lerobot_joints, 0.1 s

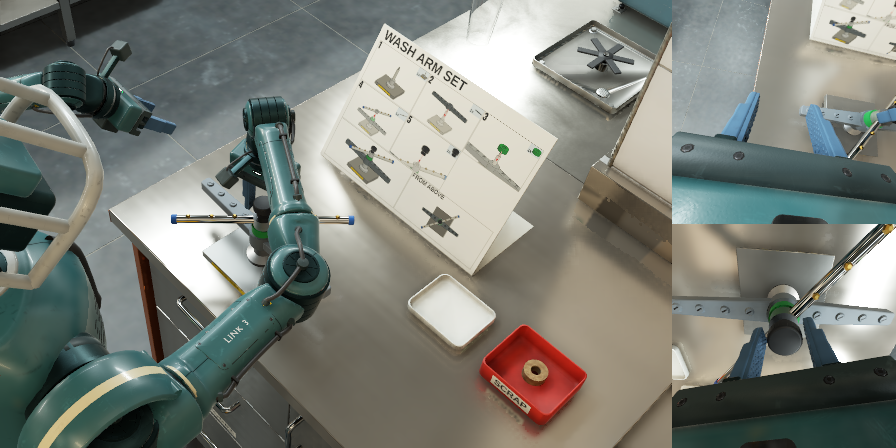R joints 84 -6 -79 55 79 -96 43, 521 72 149, -1 2 -100, -28 96 2, 44. L joints 32 69 -22 132 -130 77 46, 474 301 225, 73 -4 -69, -5 -100 0, 56. Torso joints 484. Base. Camera -105 -645 1202, 50 43 -75, 72 -69 7
{"right_j1.pos": 83.7, "right_j2.pos": -5.7, "right_j3.pos": -78.7, "right_j4.pos": 55.1, "right_j5.pos": 79.1, "right_j6.pos": -95.6, "right_j7.pos": 43.2, "right_grip.pos": 40, "left_j1.pos": 31.9, "left_j2.pos": 68.7, "left_j3.pos": -22.5, "left_j4.pos": 132.0, "left_j5.pos": -129.9, "left_j6.pos": 77.2, "left_j7.pos": 45.7, "left_grip.pos": 51, "t1.pos": 483.7, "forward.pos": 0.0, "left.pos": 0.0, "turn_left.pos": 0.0}

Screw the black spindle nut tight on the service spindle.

{"right_j1.pos": 84.2, "right_j2.pos": -5.5, "right_j3.pos": -79.7, "right_j4.pos": 55.5, "right_j5.pos": 79.8, "right_j6.pos": -95.1, "right_j7.pos": 16.1, "right_grip.pos": 40, "left_j1.pos": 32.0, "left_j2.pos": 68.6, "left_j3.pos": -22.5, "left_j4.pos": 132.1, "left_j5.pos": -129.9, "left_j6.pos": 77.3, "left_j7.pos": 45.7, "left_grip.pos": 51, "t1.pos": 483.4, "forward.pos": 0.0, "left.pos": 0.0, "turn_left.pos": 0.0}
